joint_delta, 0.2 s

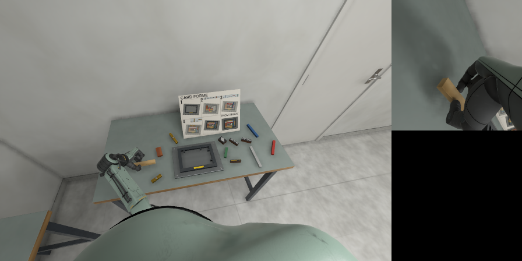R joints -14 18 82 -35 -84 23, 640 11 39, -23 -37 -90, 93 -34 -10, 9, tips 22 36 129, 24 74 131, 8 54 76, -14 50 69. Torso joints 780. Base. Head -31 50. Camera 96 -40 876, 55 -34 -77, -52 -85 0

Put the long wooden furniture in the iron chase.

R500501499499499500491t500506497i501493497m500500500r500501498 B500500500
